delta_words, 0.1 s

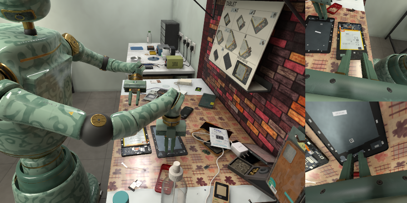R 73 530 569, -1 99 -14, 100 0 -5, 12. L -87 452 804, -4 52 -85, -100 1 5, 24. Base. Camera 553, 1 48 88, 100 -1 0

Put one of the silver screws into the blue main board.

R left 1 down 7 away 1 tipaway 0 L right 0 B500500500
